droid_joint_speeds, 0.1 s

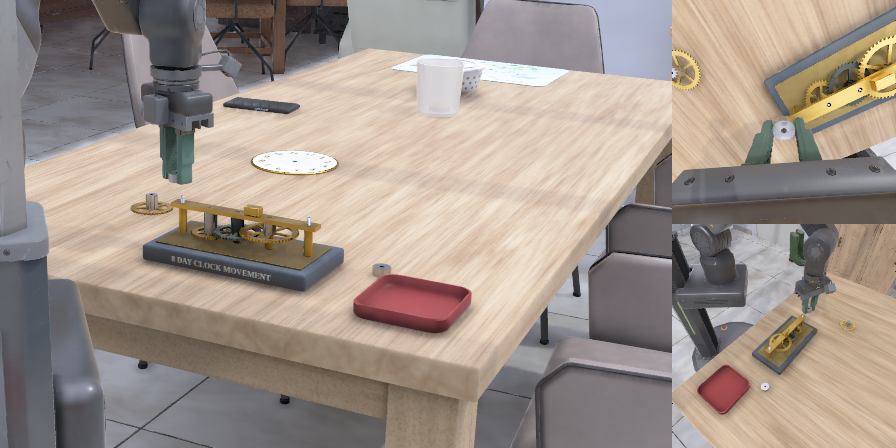R joints 30 39 94 0 47 -146, 425 -289 871, 0 0 -100, -90 -43 0, 25. Torso joints 426. Base. Camera -1093 -39 1301, 90 -29 -31, -29 -95 4

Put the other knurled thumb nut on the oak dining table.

[-0.23, 0.19, -0.22, -0.03, 0.02, 2.15, 0.82, 0.000, 0.000, 0.000, 0.00]
